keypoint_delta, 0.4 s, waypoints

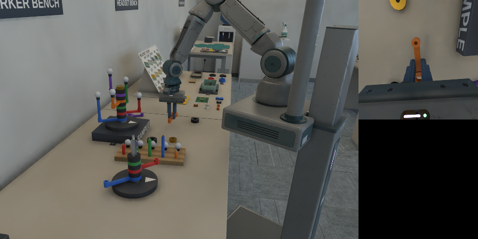R -21 496 1267, 1 100 0, -98 1 18, 11. Base. Camera 563, 1 37 93, 100 -3 0

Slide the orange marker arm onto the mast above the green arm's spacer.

R471441367489500503509500497 B500500500
